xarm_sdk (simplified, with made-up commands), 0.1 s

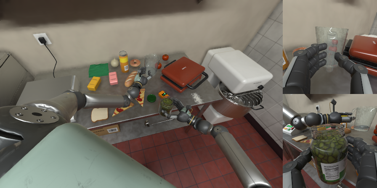R 562 105 887, 15 99 -3, 99 -15 0, 76, tips 0 -48 145, 23 45 147, 0 46 146, -23 46 146. L 740 352 932, 99 13 -4, 13 -99 -4, 16, tips 0 19 144, 23 -15 146, 0 -14 146, -23 -14 146. Camera 123 40 1523, 54 31 -78, 50 -87 0
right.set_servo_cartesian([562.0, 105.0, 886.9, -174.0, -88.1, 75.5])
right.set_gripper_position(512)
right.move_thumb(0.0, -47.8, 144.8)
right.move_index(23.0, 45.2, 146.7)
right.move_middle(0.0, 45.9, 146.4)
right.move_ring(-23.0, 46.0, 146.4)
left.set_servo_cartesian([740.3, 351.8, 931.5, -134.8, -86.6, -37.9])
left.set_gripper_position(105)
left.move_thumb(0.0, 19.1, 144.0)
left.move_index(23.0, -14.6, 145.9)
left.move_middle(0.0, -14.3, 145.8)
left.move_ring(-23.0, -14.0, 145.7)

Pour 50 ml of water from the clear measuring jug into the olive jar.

right.set_servo_cartesian([561.9, 104.4, 889.6, -174.2, -88.2, 75.7])
right.set_gripper_position(415)
right.move_thumb(0.0, -12.1, 137.2)
right.move_index(23.0, 25.0, 144.6)
right.move_middle(0.0, 25.5, 144.4)
right.move_ring(-23.0, 25.6, 144.4)
left.set_servo_cartesian([750.4, 344.0, 909.3, -49.6, -88.9, -115.6])
left.set_gripper_position(5)
left.move_thumb(0.0, -8.4, 130.7)
left.move_index(23.0, 3.0, 137.4)
left.move_middle(0.0, 2.5, 138.1)
left.move_ring(-23.0, 0.8, 139.9)
